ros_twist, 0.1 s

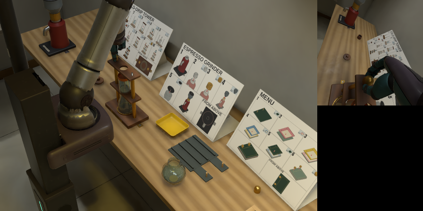R 417 359 292, 1 0 -100, 49 87 0, 19, tips 17 28 124, 23 62 125, 7 61 125, -10 43 56, -22 42 51. Base. Camera -359 -1049 1377, 44 61 -65, 81 -59 0

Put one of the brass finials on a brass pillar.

twist: {linear: {x: 0.000, y: 0.000, z: 0.000}, angular: {x: 0.00, y: 0.00, z: 0.00}}
gripper: {position: 0.004}
thumb: {thumb_x: 0.000, thumb_y: 0.000, thumb_z: 0.000}
index: {index_x: 0.000, index_y: 0.000, index_z: 0.000}
middle: {middle_x: 0.000, middle_y: 0.000, middle_z: 0.000}
ring: {ring_x: 0.000, ring_y: 0.000, ring_z: 0.000}
little: {little_x: 0.000, little_y: 0.000, little_z: 0.000}
cmd_vel: {linear: {x: 0.000, y: 0.000}, angular: {z: 0.00}}
